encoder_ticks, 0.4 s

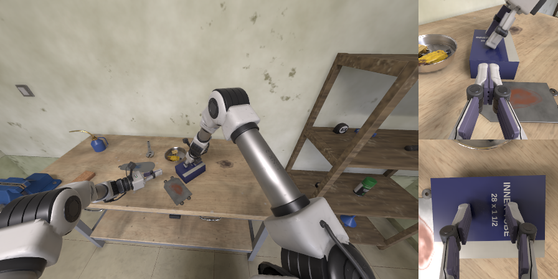R joints 122 8 92 54 -4 111, 693 -286 78, 47 7 -88, 15 -99 0, 44. L joints 99 -15 58 101 -70 41, 683 -109 117, 11 -98 -19, -99 -12 1, 0. Torso joints 724. Camera 130 -50 674, 68 -45 -58, -56 -83 0
3436,2134,3091,2660,2000,3313,44,3170,1880,2710,3194,1255,2514,0,724

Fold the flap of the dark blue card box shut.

3454,2142,3145,2763,2091,3348,44,3172,1879,2712,3194,1256,2516,63,724
